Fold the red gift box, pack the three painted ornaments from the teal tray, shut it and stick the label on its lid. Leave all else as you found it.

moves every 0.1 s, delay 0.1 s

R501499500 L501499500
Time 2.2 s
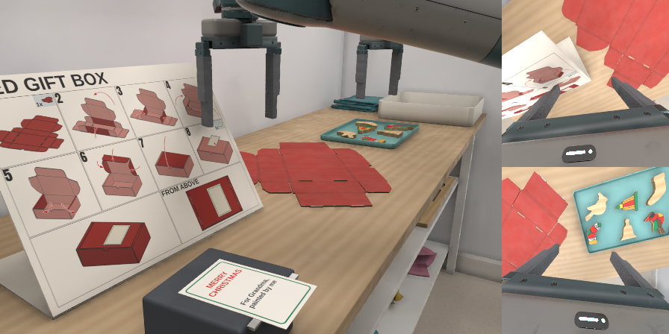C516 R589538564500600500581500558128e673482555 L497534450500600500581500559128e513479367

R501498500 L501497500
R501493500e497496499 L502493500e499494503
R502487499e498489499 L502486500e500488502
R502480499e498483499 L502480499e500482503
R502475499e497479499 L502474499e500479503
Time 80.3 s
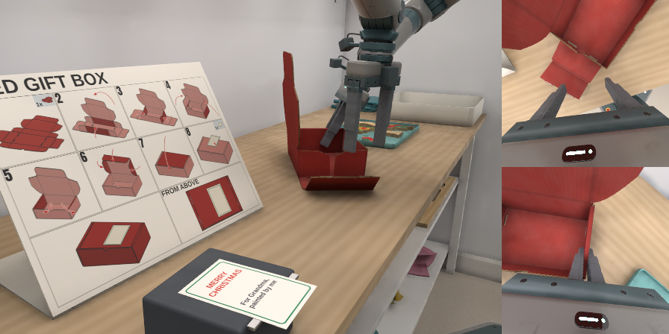C516 R550568546455589499497499600009e634472602 L560553474495600499568504573096e532449405

L486498487503448499500e508514472
L487498488502451499500e507511475
L491499491501466500500
L496499495501483500500
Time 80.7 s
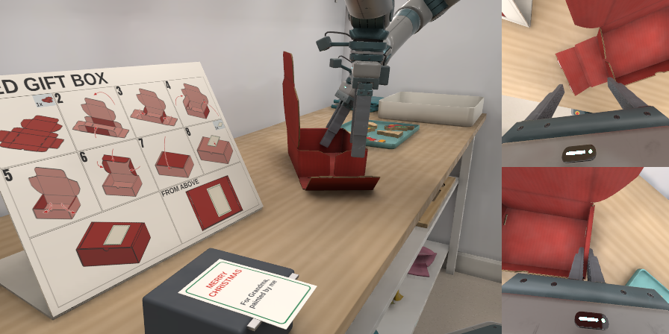C516 R550568546455589499497499600009e634472602 L555552470497600500511500599108e535454394

hold
hold
hold
L500512500
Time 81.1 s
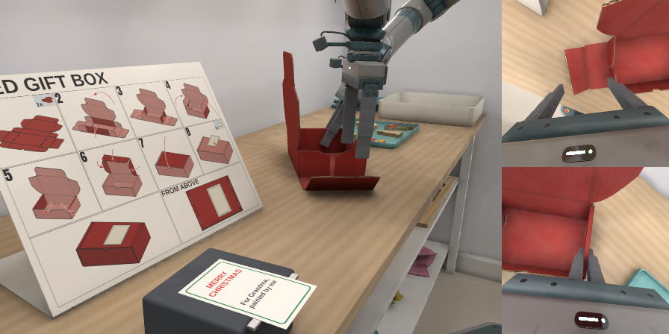C516 R550568546455589499497499600009e634472602 L554552469497600500496500600108e535455392

L500523499
L500532499
L500533499500500501500
L500534498e506518507
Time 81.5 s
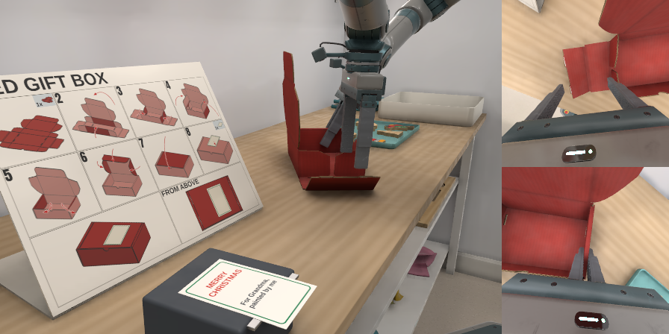C516 R550568546455589499496499600009e634472602 L553559469497600500496500600108e537459392

L500532498e505515507
L499522499e503510505
L500510499500501500488e502505503
L500499500
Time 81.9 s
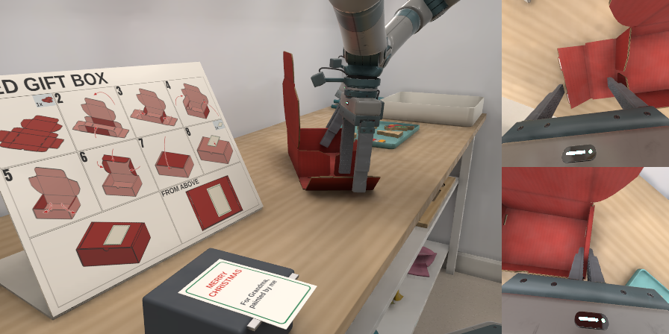C516 R550568546455589499496499600009e634472602 L553570468496600500496500600108e539465394

L501492500500500500466
L501491500
L501491502500500500470
L500494502
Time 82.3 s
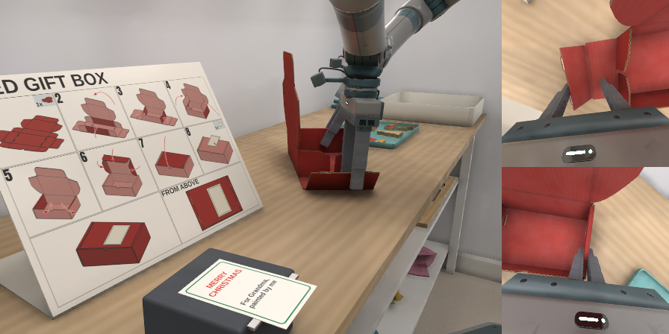C516 R550568546455589499496499600009e634472602 L553569468497600500497500600073e538464394

L500497505
L500499504
hold
hold
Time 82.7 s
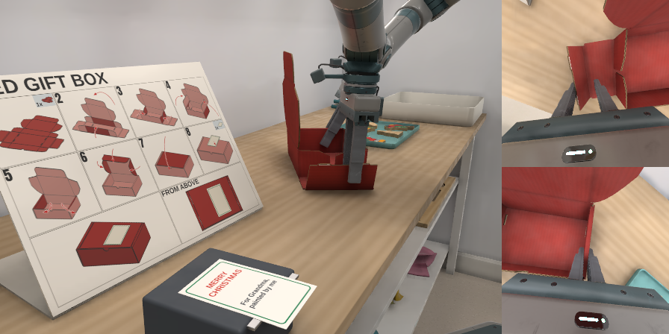C516 R550568546455589499497499600009e634472602 L553567469497600500497500600043e538463395

L501500501500500501460
L501500500500500501460
L501500500500500500476
hold
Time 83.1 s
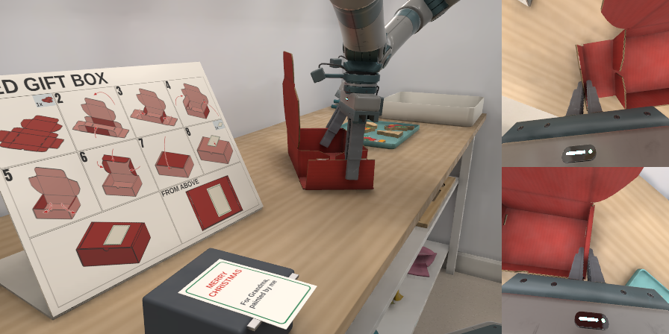C516 R550568546455589499496500600009e634472602 L553567470496600500497500600002e538463395

hold
hold
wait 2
L501492500496500500500
L501485503491500500500
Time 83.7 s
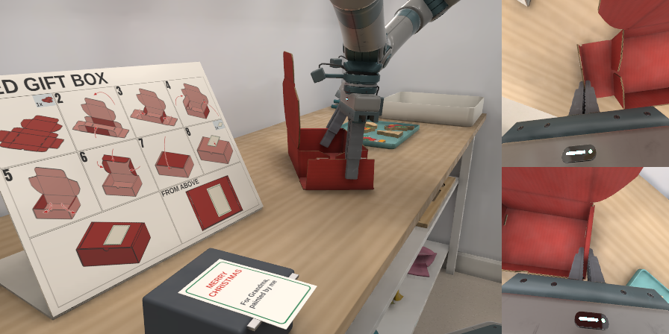C516 R550568546455589499496500600009e634472602 L553567470496600500497500600002e538463395

L500477508486500499500
L500474513483500499500
L500472519482500499500
L500472525481500500500e497486568
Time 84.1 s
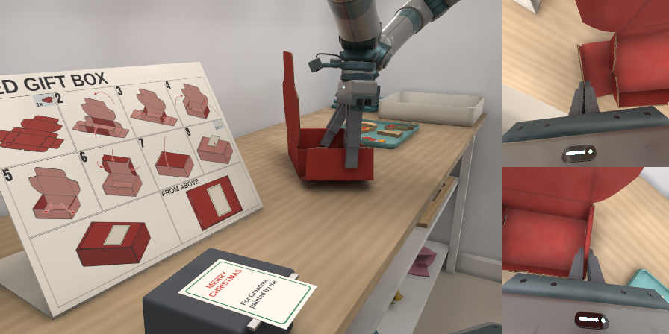C516 R550568546455589499497500600009e634472602 L553560472497598483497517598002e535459411

L500475530481500500500e502489573
L499480533481500500500e509493576
L499486534481500500500
L500491530484500500500
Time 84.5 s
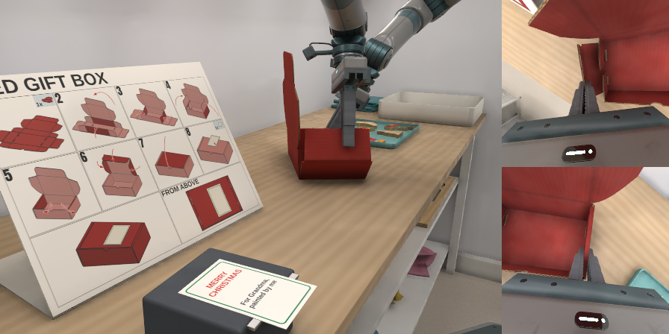C516 R550568546454589499497499600009e634472602 L552552482499591459497541591002e537456437

L501496512498500501500
L501501491514500502510
L501506473528501502506
L501508467534501502515
